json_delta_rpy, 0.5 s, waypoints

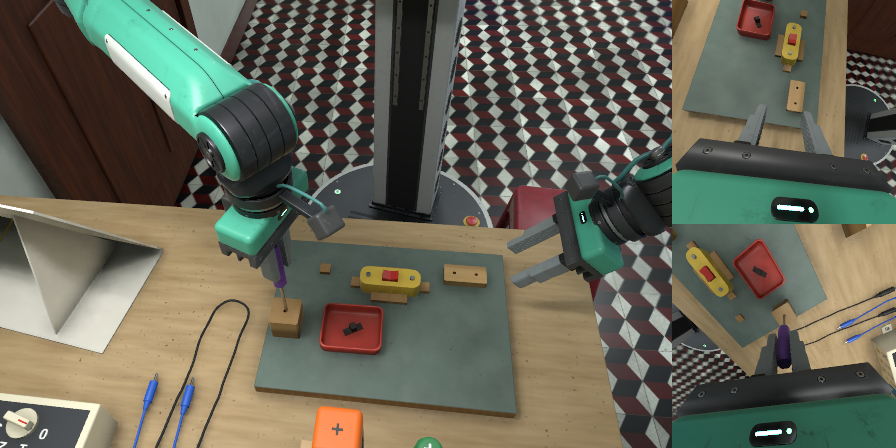R 663 6 171, 0 0 -100, 99 -17 0, 16. L 517 291 101, 15 -65 -75, -98 -22 0, 46. Camera 993 223 700, -59 -24 -77, -33 94 -4

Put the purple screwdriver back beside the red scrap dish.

{"right": {"position": {"x": -0.2, "y": -3.2, "z": -4.4}, "grip": 0.00}}
